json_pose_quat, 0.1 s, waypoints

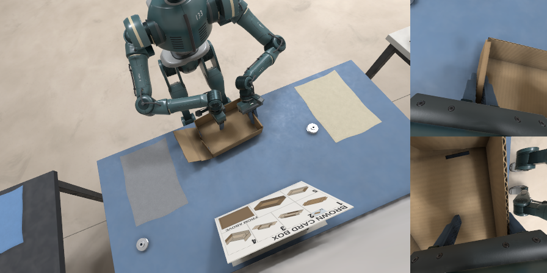R 433 -23 795, 0 0 -100, -99 -11 0, 75. L 521 142 814, 54 5 -84, 6 -100 -2, 11. Base. Camera 945 -193 1776, -43 7 -90, 40 91 -11
{"right": {"position": [0.433, -0.023, 0.795], "rotation": [0.001, 0.744, -0.668, -0.001], "gripper": 0.075}, "left": {"position": [0.521, 0.142, 0.814], "rotation": [0.017, -0.959, -0.025, -0.283], "gripper": 0.011}, "base": [0.000, 0.000, 0.000]}

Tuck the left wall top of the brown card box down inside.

{"right": {"position": [0.432, -0.024, 0.785], "rotation": [0.014, 0.745, -0.667, -0.012]}, "left": {"position": [0.523, 0.143, 0.811], "rotation": [0.018, -0.958, -0.026, -0.284], "gripper": 0.008}, "base": [-0.001, 0.000, 0.000]}
